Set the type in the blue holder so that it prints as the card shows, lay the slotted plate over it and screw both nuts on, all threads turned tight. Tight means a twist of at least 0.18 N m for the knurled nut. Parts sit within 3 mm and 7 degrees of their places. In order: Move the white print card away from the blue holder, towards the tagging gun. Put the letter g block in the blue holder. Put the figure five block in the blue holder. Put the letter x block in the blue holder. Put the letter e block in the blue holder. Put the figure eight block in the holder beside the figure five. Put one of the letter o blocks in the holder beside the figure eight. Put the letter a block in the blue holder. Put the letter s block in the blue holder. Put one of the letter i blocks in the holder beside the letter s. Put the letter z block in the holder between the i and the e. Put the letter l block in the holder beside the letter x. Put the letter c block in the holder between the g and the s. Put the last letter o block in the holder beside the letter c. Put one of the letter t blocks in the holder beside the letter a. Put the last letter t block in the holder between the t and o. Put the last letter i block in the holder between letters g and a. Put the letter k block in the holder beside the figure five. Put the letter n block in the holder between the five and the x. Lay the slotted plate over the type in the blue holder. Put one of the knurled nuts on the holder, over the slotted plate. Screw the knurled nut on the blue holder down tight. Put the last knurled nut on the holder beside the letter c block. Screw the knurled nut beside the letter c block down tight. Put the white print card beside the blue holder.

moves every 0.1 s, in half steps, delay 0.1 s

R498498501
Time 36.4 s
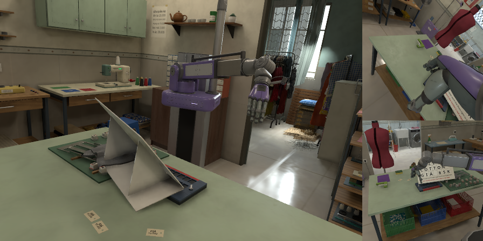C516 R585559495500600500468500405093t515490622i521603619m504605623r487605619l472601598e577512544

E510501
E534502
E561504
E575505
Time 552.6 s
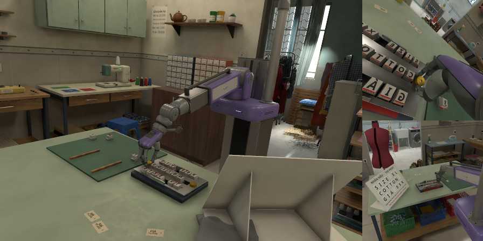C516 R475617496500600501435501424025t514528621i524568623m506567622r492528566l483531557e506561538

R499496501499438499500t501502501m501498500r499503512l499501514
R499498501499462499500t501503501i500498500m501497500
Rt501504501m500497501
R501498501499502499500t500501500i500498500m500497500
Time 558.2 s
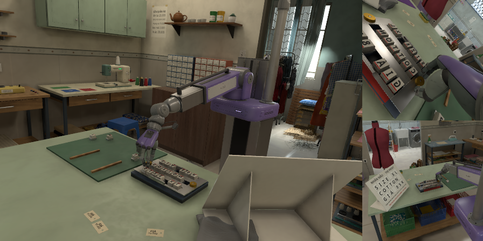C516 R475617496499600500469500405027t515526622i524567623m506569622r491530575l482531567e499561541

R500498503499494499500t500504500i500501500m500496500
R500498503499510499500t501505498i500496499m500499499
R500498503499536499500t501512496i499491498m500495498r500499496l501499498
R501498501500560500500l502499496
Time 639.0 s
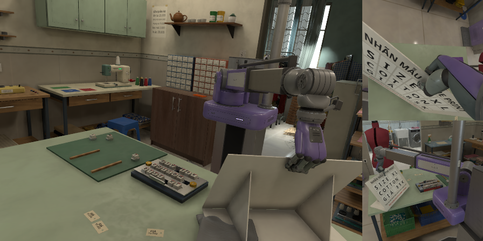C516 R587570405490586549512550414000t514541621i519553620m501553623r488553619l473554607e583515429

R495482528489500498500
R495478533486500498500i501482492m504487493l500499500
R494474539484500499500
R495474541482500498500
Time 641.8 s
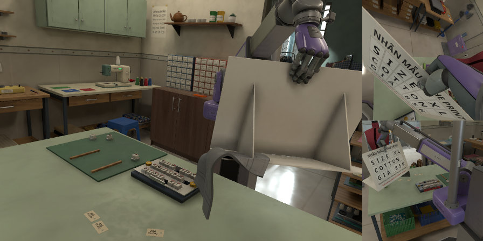C516 R585511420493596527513528405000t514541621i519554621m501552623r487551619l473551606e579466456

Rt503532481i500480491m504486492r500499500l500499500
hold
hold
Ri498481492m502487493l500499500
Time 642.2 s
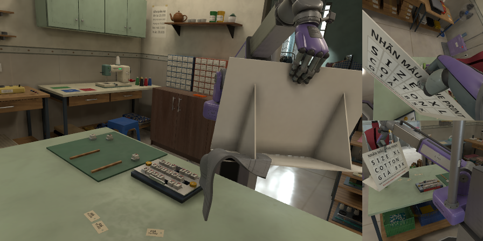C516 R585511420493596527513528405000t515541621i522554621m503552623r487552620l473550606e579467456

hold
Rm500489495r501497499
Ri498483492m497493497
hold
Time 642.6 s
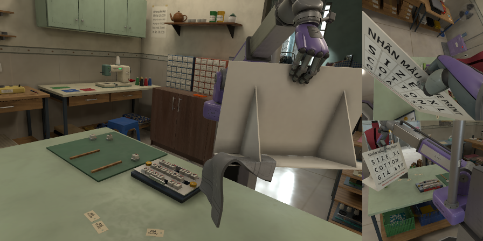C516 R585511420493596527513528405000t515541621i522553621m505552623r487552620l473550606e579467456

Rm501489494l501499500
Ri499480491r500497499
hold
Rt502531481m499490495l500499500
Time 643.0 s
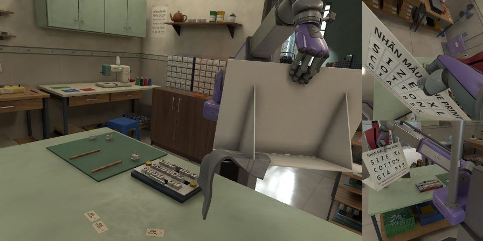C516 R585511420493596527513528405000t515542621i521554621m506553623r487551620l473550606e579467456

hold
hold
hold
hold
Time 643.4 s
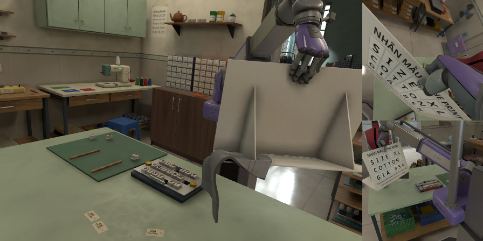C516 R585511420493596527513528405000t515542621i521554621m506553623r487551620l473549606e579467456

hold
hold
hold
hold
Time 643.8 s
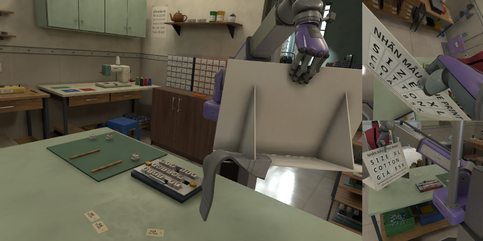C516 R585511420493596527513528405000t515542621i521554621m506553623r487551620l473549606e579467456

hold
hold
hold
hold
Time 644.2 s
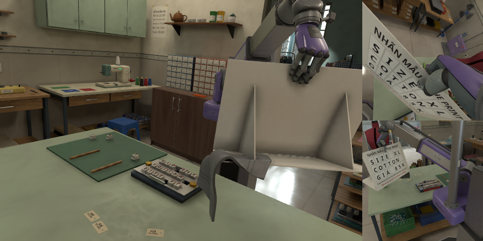C516 R585511420493596527513528405000t515542621i521554621m506553623r487551620l473549606e579467456

Rm499489494r501496499l501500500
hold
hold
Rt501531482m502488494r501496498
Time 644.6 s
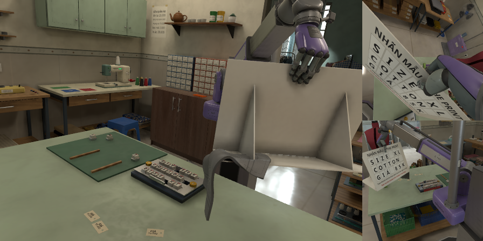C516 R585511420493596527513528405000t515542621i521554621m503552623r487551620l473549606e579467456

hold
hold
Rt501531481m497491495l499500500
hold
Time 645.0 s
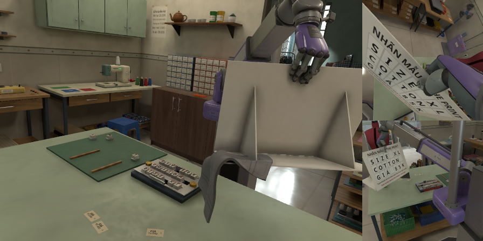C516 R585511420493596527513528405000t515541621i521554621m509552623r487550620l474549606e579467456

hold
Ri499481492m499490495
hold
hold
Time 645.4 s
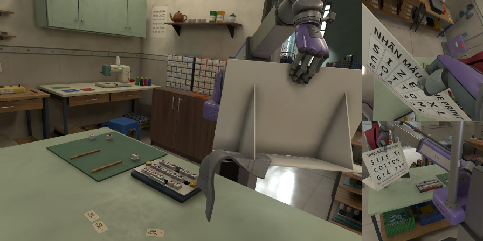C516 R585511420493596527513528405000t515541621i520554621m504552623r487550620l473549606e579467456

Rm501489494
hold
hold
hold
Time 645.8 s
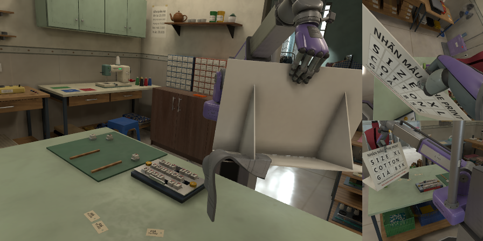C516 R585511420493596527513528405000t514541621i520554621m501552623r487550620l473549606e579467456

hold
hold
hold
hold
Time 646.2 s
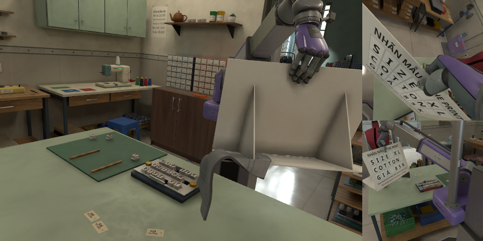C516 R585511420493596527513528405000t514541621i520554621m501552623r487550620l473549606e579467456

hold
hold
hold
hold
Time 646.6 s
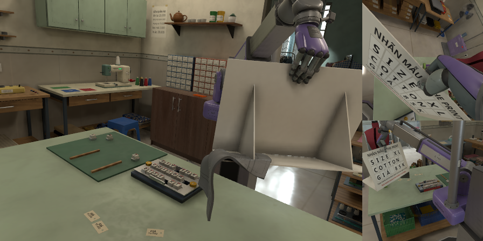C516 R585511420493596527513528405000t514541621i520554621m501552623r487550620l473549606e579467456

hold
Rm504488494
hold
hold
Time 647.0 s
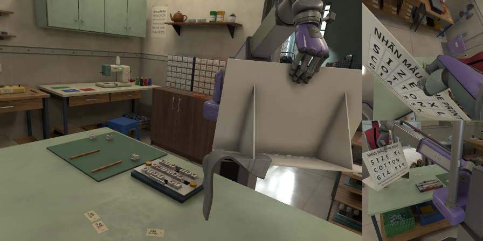C516 R585511420493596527513528405000t514541621i520554621m501552623r487550620l473549606e579467456

hold
hold
hold
hold
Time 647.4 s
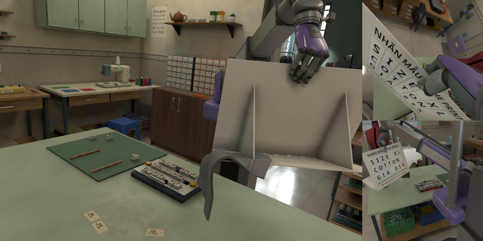C516 R585511420493596527513528405000t514541621i520553621m502551623r487550619l473549606e579467456

hold
hold
hold
hold
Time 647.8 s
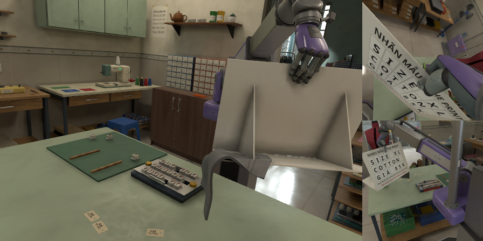C516 R585511420493596527513528405000t514541621i520553621m502551623r487550619l473549606e579467456

hold
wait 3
R489496508t501532481m503488493
R478496514500502500500
R465496520500504500500m501490495
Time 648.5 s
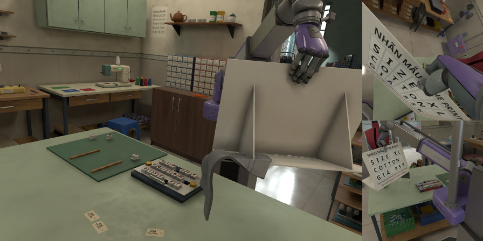C516 R584511421493596527513528405000t515541621i520553621m504552623r487550619l473549606e579467456

R458494523500506500500t500532481m497495498
R447494529500506500500
R439494532501508502500t501532481m501490495
R431494537501510502500
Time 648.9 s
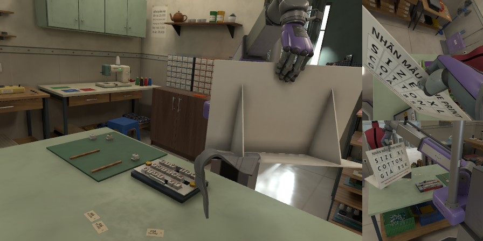C516 R576511425495596527510528404000t514541621i520553621m504553623r487551620l472549606e572467460

R423492540500510500500
R417492545500512500500m499491495
R413494547501512502500
R415494549501514502500
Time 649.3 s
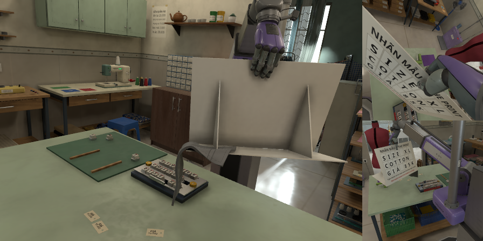C516 R560511433497596528502528404000t514541621i520553620m505552623r487551620l472549606e559467468

R415492549500514503500t502532481m501490495
R414492552500514503500
R416494551500514500500
R414494552500516500500
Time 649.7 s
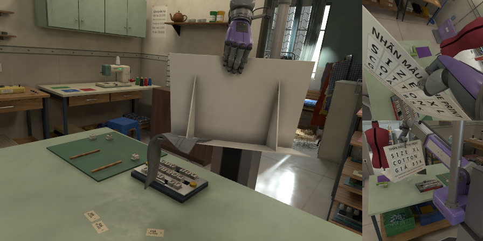C516 R543510443499596528492527404000t514541621i520553620m503552623r487551620l472549606e546467477

R414494552501516502500
R415496553501516502500
R418496554501518502500m502489494
R416496555501518502500
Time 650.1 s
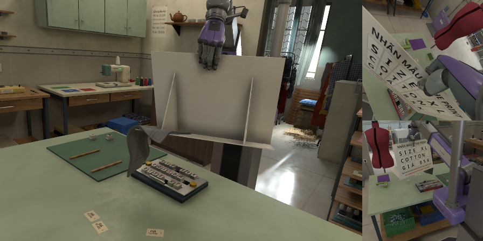C516 R525510453503596528482528406000t514541621i520553620m503552623r487551620l472549606e533467487

R416496555501518502500
R416498555501518502500
R418498557501518502500
R418498557501520502500
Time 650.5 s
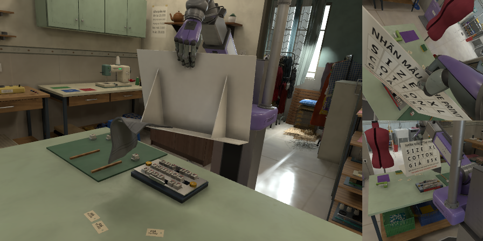C516 R508510464506596527469528409000t514541621i520553620m503552623r487551620l472549606e520467496

R419500558501520502500
R419502558501520502500
R420504560501520502500
R422504559501520502500
